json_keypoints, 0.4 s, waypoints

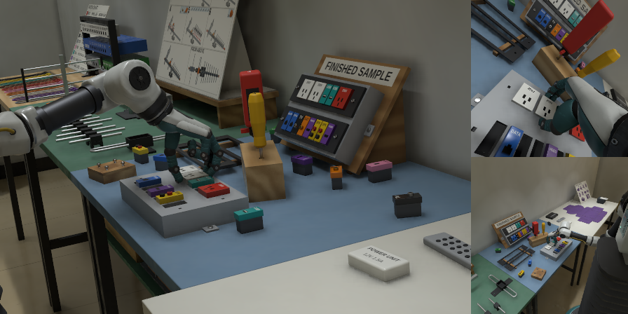R 465 -326 56, 0 0 -100, 93 -36 0, 44, tips 15 17 124, 24 76 126, 7 76 125, -10 42 56, -22 41 51. Base. Camera -455 -1461 455, 65 72 -25, 72 -69 -10
{"arm": {"points": [465.2, -326.5, 175.7, 435.0, -314.6, 55.9, 494.7, -337.4, 55.6], "thumb": [14.5, 17.3, 124.4], "index": [23.9, 76.2, 125.5], "middle": [6.5, 76.3, 125.3], "ring": [-10.3, 41.9, 56.1], "little": [-21.6, 41.1, 51.1]}, "base": [0.0, 0.0, 0.000]}

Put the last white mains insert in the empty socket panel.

{"arm": {"points": [454.8, -323.2, 190.7, 418.7, -309.7, 70.9, 489.7, -335.6, 70.5], "thumb": [14.5, 11.8, 124.5], "index": [23.9, 83.3, 125.5], "middle": [6.5, 82.9, 125.3], "ring": [-10.3, 41.2, 61.8], "little": [-21.7, 39.8, 56.5]}, "base": [-0.1, 0.0, 0.000]}
